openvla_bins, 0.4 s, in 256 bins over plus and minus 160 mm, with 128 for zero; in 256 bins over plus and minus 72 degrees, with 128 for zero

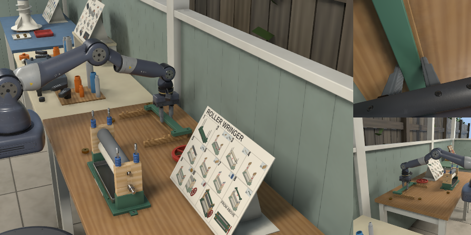R -47 5 2126, 0 92 40, -91 17 -39, 34. Base. Camera 898, -1 -91 -41

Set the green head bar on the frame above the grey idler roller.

128 110 118 128 128 128 0 128 128 128
